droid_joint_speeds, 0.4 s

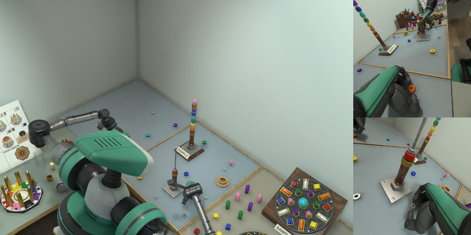R joints 68 59 -57 133 59 -66 42, 459 -74 773, -10 17 -98, 86 51 -1, 16, tips 17 25 107, 17 68 107, 6 44 74, -10 40 66, -21 39 60. L joints 103 102 -92 112 127 -67 -45, 405 356 782, -24 -20 -95, -64 77 0, 20, tips 17 -22 106, 17 -72 107, 6 -43 74, -10 -40 66, -21 -39 59. Torso joints 107. Base. Camera -414 -885 2257, 54 55 -64, 74 -68 4

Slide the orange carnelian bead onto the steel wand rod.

[0.00, 0.00, 0.00, 0.00, 0.00, 0.00, 0.00, 0.84, 0.000, 0.000, 0.000, 0.000, 0.000, 0.000, 0.000, 0.000, 0.000, 0.000, 0.000, 0.000, 0.000, 0.000, 0.000, -0.01, -0.01, -0.02, -0.01, 0.00, 0.02, -0.02, 0.79, 0.000, 0.000, 0.000, 0.000, 0.000, 0.000, 0.000, 0.000, 0.000, 0.000, 0.000, 0.000, 0.000, 0.000, 0.000, 0.000, 0.000, 0.000, 0.000]
